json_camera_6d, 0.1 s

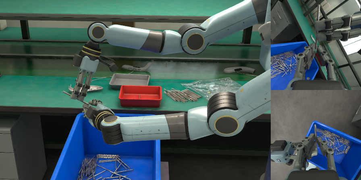R -199 23 1192, -33 93 15, -40 -28 87, 4. L -155 54 1217, -40 -27 88, 50 -86 -4, 6. Camera 822, 0 -90 -43
{"right": {"position": [-0.199, 0.023, 1.192], "rotation": [-0.855, -0.229, -0.466, -0.401, -0.278, 0.873], "gripper": 0.004}, "left": {"position": [-0.155, 0.054, 1.217], "rotation": [-0.768, -0.424, -0.480, 0.501, -0.865, -0.037], "gripper": 0.006}}

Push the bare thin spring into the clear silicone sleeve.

{"right": {"position": [-0.194, 0.030, 1.198], "rotation": [-0.861, -0.210, -0.463, -0.401, -0.278, 0.873], "gripper": 0.000}, "left": {"position": [-0.160, 0.048, 1.212], "rotation": [-0.754, -0.428, -0.498, 0.511, -0.859, -0.035], "gripper": 0.000}}
